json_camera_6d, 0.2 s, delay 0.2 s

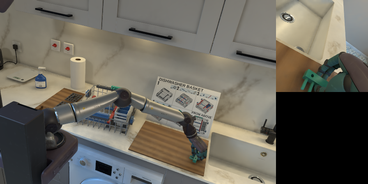R 324 354 1296, -13 87 47, 87 33 -36, 13, tips 15 33 124, 24 61 126, 6 61 126, -10 40 62, -21 40 56. Base. Camera 900, 13 -87 -47
{"arm": {"position": [0.324, 0.354, 1.296], "rotation": [0.470, -0.359, 0.806, 0.873, 0.326, -0.363], "gripper": 0.013, "thumb": [0.015, 0.033, 0.124], "index": [0.024, 0.061, 0.126], "middle": [0.006, 0.061, 0.126], "ring": [-0.010, 0.040, 0.062], "little": [-0.021, 0.040, 0.056]}, "base": [0.000, 0.000, 0.000]}

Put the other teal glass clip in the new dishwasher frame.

{"arm": {"position": [0.326, 0.333, 1.286], "rotation": [0.469, -0.359, 0.807, 0.873, 0.325, -0.363], "gripper": 0.000, "thumb": [0.016, 0.047, 0.120], "index": [0.023, 0.055, 0.123], "middle": [0.006, 0.054, 0.122], "ring": [-0.010, 0.041, 0.057], "little": [-0.021, 0.040, 0.053]}, "base": [0.000, 0.000, 0.000]}
